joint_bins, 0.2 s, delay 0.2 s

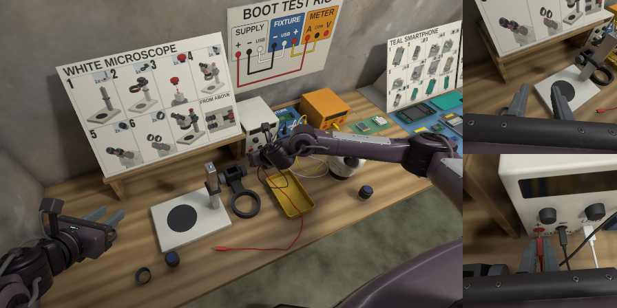R joints 63 32 -80 88 -43 -50 -64, 645 -93 50, 68 1 -74, 1 -100 0, 10. L joints 82 106 -85 120 -34 18 -103, 488 361 229, 66 -47 -59, -58 -82 0, 35. Torso joints 704. Base. Camera 129 204 762, 60 -24 -77, -38 -92 -1

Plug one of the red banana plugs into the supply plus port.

129 126 128 124 129 130 126 0 128 128 128 128 128 128 128 80 128 128 128 128
